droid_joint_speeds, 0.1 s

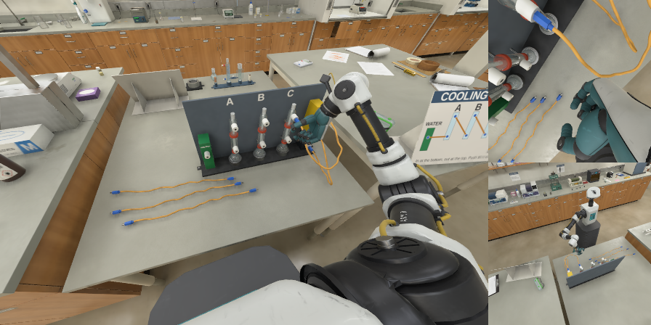R joints 27 58 108 87 -107 124, 452 -349 313, 16 86 -49, 2 -50 -87, 14, tips 17 26 106, 17 68 107, 6 43 74, -10 40 66, -22 40 60. Torso joints 371. Base. Head -19 49. Camera 79 -33 708, 60 -21 -77, -33 -94 0

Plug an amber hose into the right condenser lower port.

[0.01, -0.02, -0.03, -0.02, -0.01, -0.02, 0.85, 0.000, 0.000, 0.000, 0.000, 0.000, 0.000, 0.000, 0.000, 0.000, 0.000, 0.000, 0.000, 0.000, 0.000, 0.000, 0.000, -0.085, 0.014, 0.49, 0.00, 0.00]
